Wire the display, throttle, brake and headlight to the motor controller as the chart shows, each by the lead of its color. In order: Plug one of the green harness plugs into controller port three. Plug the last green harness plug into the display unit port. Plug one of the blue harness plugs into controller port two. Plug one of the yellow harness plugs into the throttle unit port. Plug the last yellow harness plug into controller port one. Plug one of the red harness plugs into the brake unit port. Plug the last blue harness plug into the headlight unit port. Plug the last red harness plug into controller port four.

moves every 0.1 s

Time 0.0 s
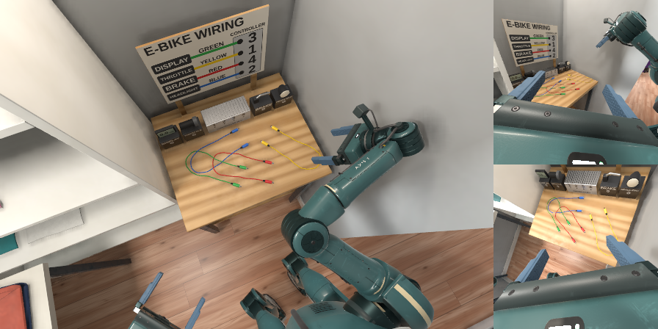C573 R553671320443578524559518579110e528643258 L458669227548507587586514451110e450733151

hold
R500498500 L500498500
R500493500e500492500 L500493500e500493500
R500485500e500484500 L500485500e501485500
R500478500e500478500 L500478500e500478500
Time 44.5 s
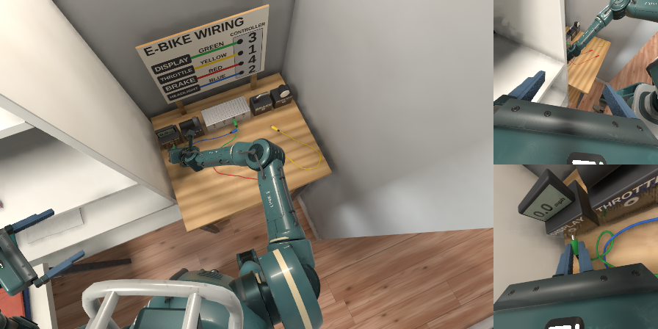C573 R421744346442568545582547534011e509659307 L395648258557557560565513425110e349684194

R498500506500500501500
R497500505
R497500505
R497501505
R498500505
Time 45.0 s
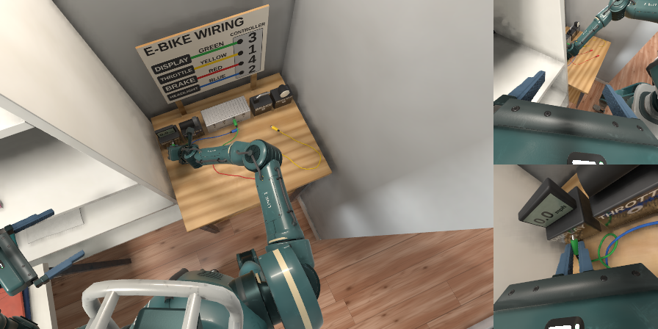C573 R420744349442568545581548534011e507660306 L395648258557557560565513425110e349684194

R498500506
R498500507
R497499509
R496499511501501500500
R496499513
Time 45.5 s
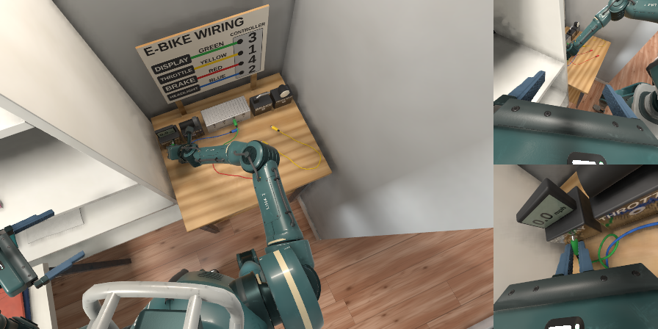C573 R419745349442569543581548534012e505659306 L395648257557557560565514425110e349684194

R501500501501500500500
R502498500
hold
hold
hold
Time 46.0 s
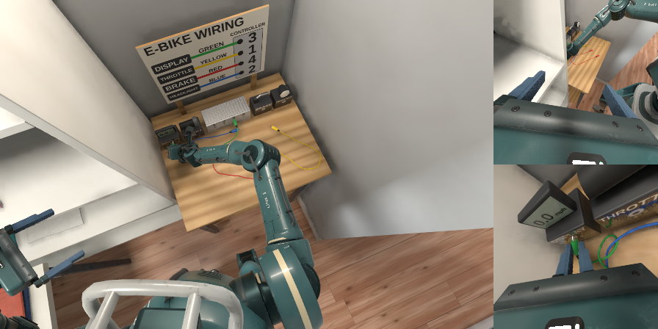C573 R420744350442568544581547534011e506659306 L395648258557557560565513425110e349684194

hold
R501499500501501500500
R501499499
hold
hold
hold
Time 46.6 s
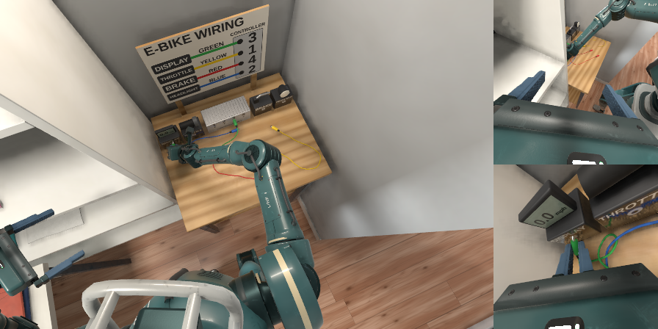C573 R420744349442568545581547534011e507660306 L395648258557557560565513425110e349684194

R502500494502498496500
R505501489504495491500e496489501
R505502487506493487500e493489500
R505505488507492485500e490493499
R505506490508491485500e490497499
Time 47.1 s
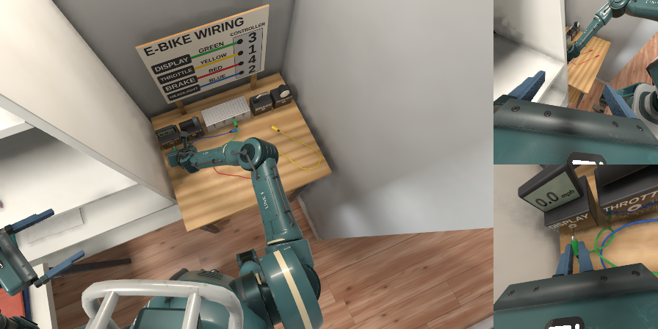C573 R422745344451574546584527546011e504656306 L395648258557557560565513425110e349684194

R505509491508491485500e492501498
R504510492508492485500e493506497
R503510493509492485500e494509496
R504511493506494490500e498514498
R503511494503497495515e501512498
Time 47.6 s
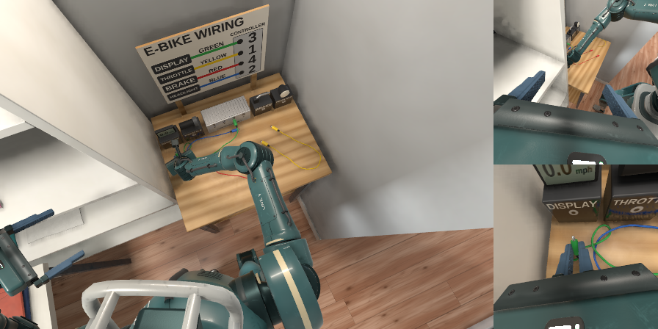C573 R424750341462577551581501559011e501659305 L395648258557557560565513425110e349684194

R502509495501499498509e501509499
hold
hold
hold
hold
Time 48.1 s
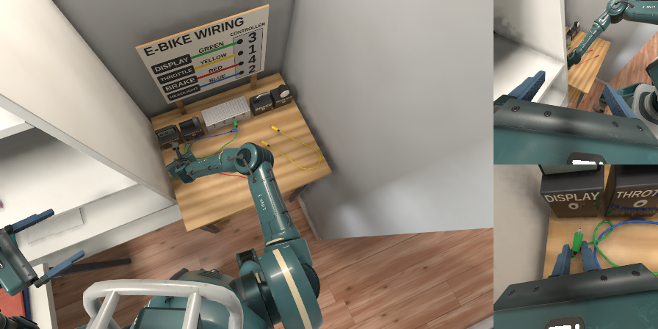C573 R424751340463577551581500559020e502661305 L395648258557557560565513425110e349684194

hold
hold
R500497502
R500495504e504500501
R500494504e506502501
